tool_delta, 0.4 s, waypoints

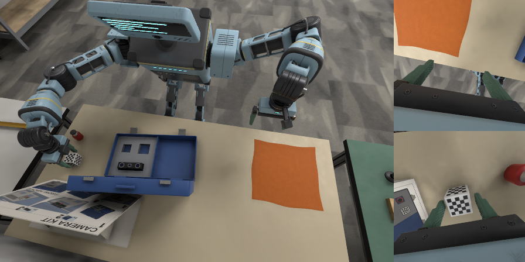R -600 784 312, 0 100 -1, 5 1 100, 66. L 250 616 376, 0 100 0, -98 0 19, 110. Base. Camera 823, -3 87 49, 100 3 0

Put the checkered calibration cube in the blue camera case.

R500500505501500500460 L500500500 B500500500
